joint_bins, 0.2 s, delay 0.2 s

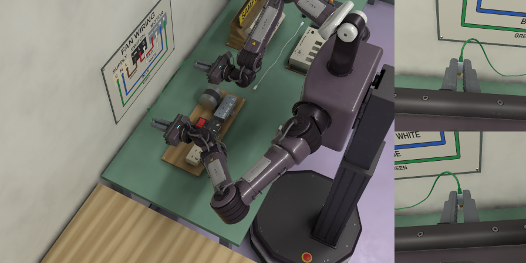R joints 101 20 -129 111 -32 -81 -23, 597 -57 163, 98 0 -18, 0 -100 0, 8. L joints 59 70 -99 118 40 -41 -115, 600 260 163, 98 0 -19, 0 -100 0, 8. Torso joints 700. Base. Camera -64 1098 1667, 28 -48 -83, -88 -48 -2

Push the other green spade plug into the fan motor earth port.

129 126 126 125 129 131 129 1 128 126 129 125 125 128 131 1 128 87 129 128
